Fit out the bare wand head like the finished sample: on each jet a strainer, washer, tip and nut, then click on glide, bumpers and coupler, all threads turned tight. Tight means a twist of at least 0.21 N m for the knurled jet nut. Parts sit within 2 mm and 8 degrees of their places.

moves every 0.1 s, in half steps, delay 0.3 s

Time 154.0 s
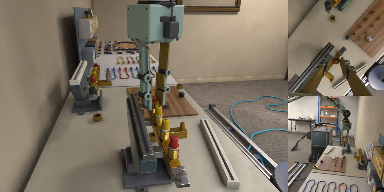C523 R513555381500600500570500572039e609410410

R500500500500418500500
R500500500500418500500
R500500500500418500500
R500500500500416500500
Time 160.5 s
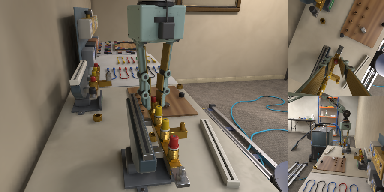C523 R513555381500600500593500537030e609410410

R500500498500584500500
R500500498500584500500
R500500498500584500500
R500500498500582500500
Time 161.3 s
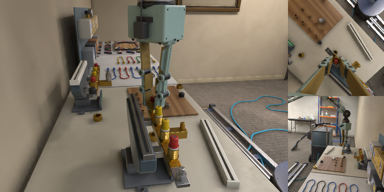C523 R513555381500600500567500426030e609410410

hold
R500500498500500500510
R500500498500500500509
hold
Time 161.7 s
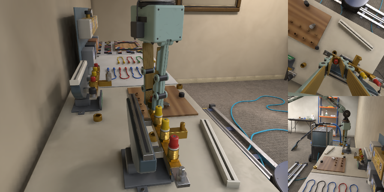C523 R513555381500600500548500412030e609410410

R500500500500498500500
R500500502500494500500
R500500500500468500500
R500500500500438500500
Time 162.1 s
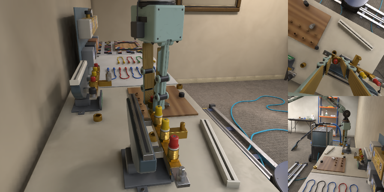C523 R513555381500600500548500412039e609410410

R500500500500420500500
R500500500500416500500
R500500500500416500500
R500500500500418500500
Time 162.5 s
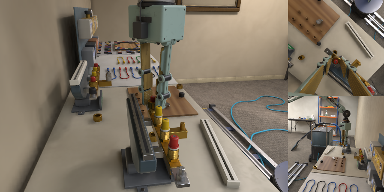C523 R513555381500600500572500430039e609410410

R500500500500418500500
R500500500500418500500
R500500500500416500500
R500500500500416500500
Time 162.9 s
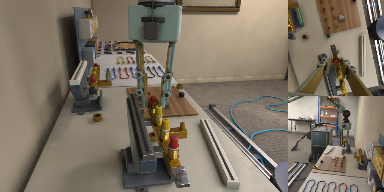C523 R513555381500600500599500484039e609410410

R500500500500416500500
R500500500500416500500
R500500500500416500500
R500500500500418500500
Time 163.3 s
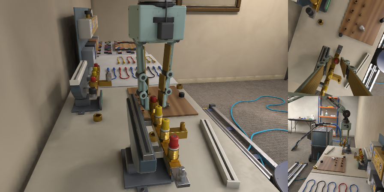C523 R513555381500600500590500544039e609410410

R500500500500418500500
R500500500500416500500
R500500500500416500500
R500500500500418500500
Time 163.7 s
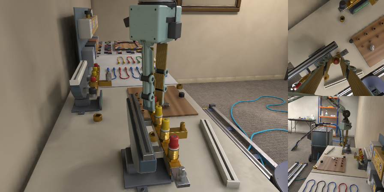C523 R513555381500600500549500587039e609409410

R500500500500418500500
R498500500500416500500
R498500500500416500500
R500500500500416500500
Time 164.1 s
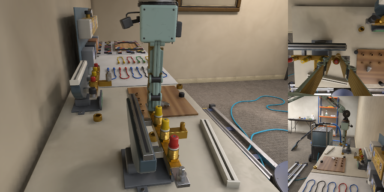C523 R513555381500600500490500600039e609409410

R502500500500416500500
R502500500500418500500
R500500500500418500500
R500500500500416500500
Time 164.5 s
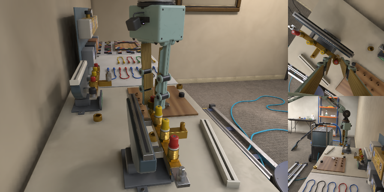C523 R513555381500600500434500576039e609410410

R500500500500416500500
R500500500500416500500
R500500500500416500500
R500500500500418500500
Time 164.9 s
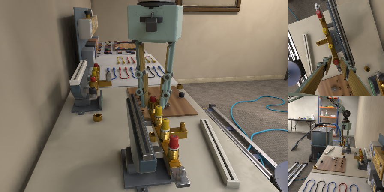C523 R513555381500600500403500525039e609410410

R500500500500418500500
R500500500500418500500
R500500500500416500500
R500500500500416500500
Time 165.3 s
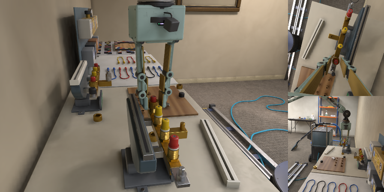C523 R513555381500600500406500465039e609410410

R500500500500418500500
R500500500500418500500
R500500500500422500500
R500500500500432500500
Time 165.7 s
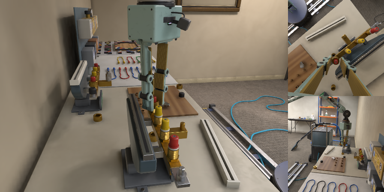C523 R513555381500600500443500418039e609410410

R500500500500452500500
R500500500498478500500
hold
hold
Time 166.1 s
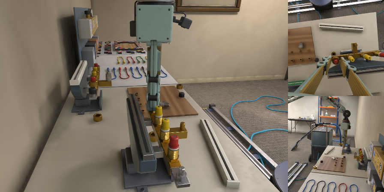C523 R513555381500600500493500400039e609410410

hold
R500500500500500500483
hold
hold
hold
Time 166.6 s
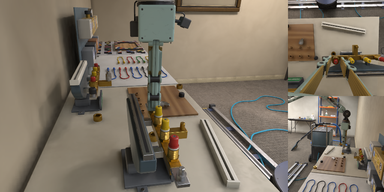C523 R513555381501600500498500400039e609410410

hold
hold
hold
hold
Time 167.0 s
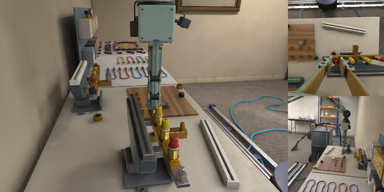C523 R513555381501600500499500400030e609410410

R500500500500518500500
R500500498500552500500
R500500498500576500500
R500500498500584500500
R500500498500584500500
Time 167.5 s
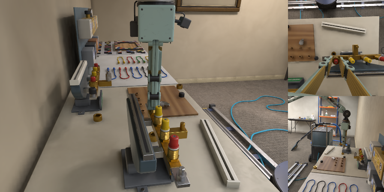C523 R513555381501600500494500400030e609410410

R500500498500584500500
R500500498500584500500
R500500498502584500500
R500500498500584500500
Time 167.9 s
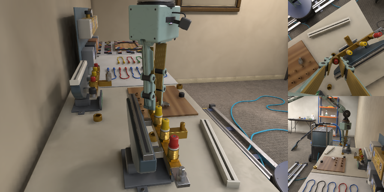C523 R513555381500600500441500419030e609410411

R500500498500584500500
R500500498498584500500
R500500498500584500500
R500500500500584500500
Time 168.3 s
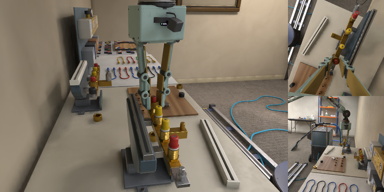C523 R513555381500600500405500468030e609409410

R500500498500584500500
R500500498498584500500
R500500498498584500500
R500500500500584500500
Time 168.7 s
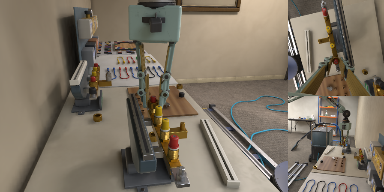C523 R513555381500600500404500528030e609410410

R500500498500582500500
R500500498500582500500
R500500498500584500500
R500500500500584500500
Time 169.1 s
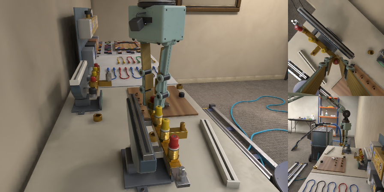C523 R513555381500600500438500578030e609410410

R500500500500584500500
R500500498500584500500
R500500498500584500500
R500500498500582500500
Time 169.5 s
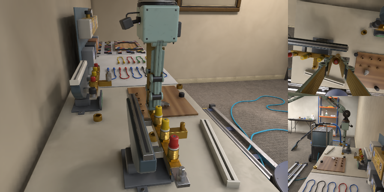C523 R513555381500600500494500600030e609410410

R500500498500582500500
R500500498500584500500
R500500498500584500500
R500500498500584500500
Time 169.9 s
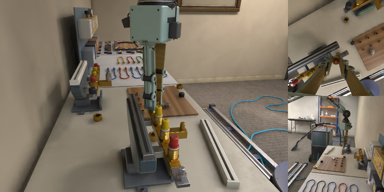C523 R513555381500600500552500585030e609410410

R500500498500582500500
R500500498500584500500
R500500498500584500500
R500500498500584500500
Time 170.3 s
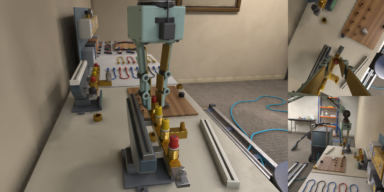C523 R513555381500600500592500540030e609410410

R500500498500582500500
R500500498500582500500
R500500498500584500500
R500500498500582500500
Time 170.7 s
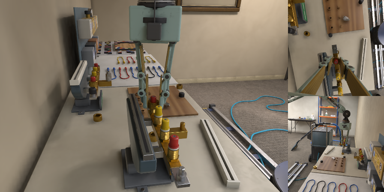C523 R513555381500600500598500480030e609410410

R500500498500572500500
R500500498500556500500
R500500498500532500500
hold
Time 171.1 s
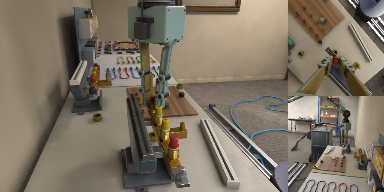C523 R513556381500600500570500428030e609410410

hold
R500500498500500500510
R500500498500500500509
hold
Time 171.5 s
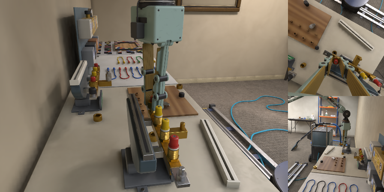C523 R513556381500600500548500412030e609410410

R500500500
hold
R500500500500478500500
R500500500500444500500
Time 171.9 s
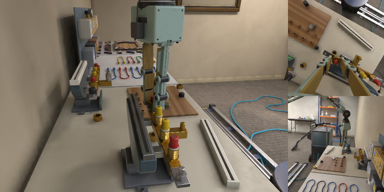C523 R513556381500600500548500412039e609410410

R500500500500422500500
R500500500500416500500
R500500500500414500500
R500500500500414500500
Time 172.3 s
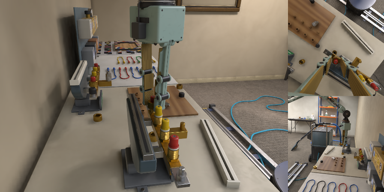C523 R513556381500600500563500422039e609410410

R500500500500416500500
R500500500500416500500
R500500500500416500500
R500500500500416500500
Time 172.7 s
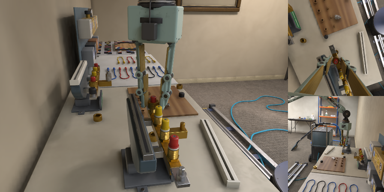C523 R513556381500600500596500473039e609410410

R500500500500416500500
R500500500500416500500
R500500500500414500500
R500500500500416500500
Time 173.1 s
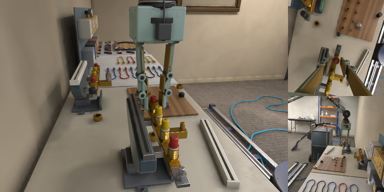C523 R513556381500600500594500534039e609410410

R498500500500416500500
R498500500500416500500
R500500500500416500500
R502500500500416500500
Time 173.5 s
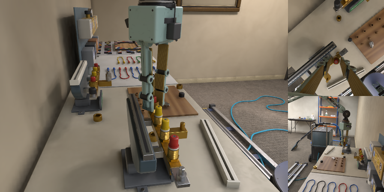C523 R513556381500600500557500582039e609410410

R500500500500416500500
R500500500500416500500
R500500500500414500500
R500500500500416500500
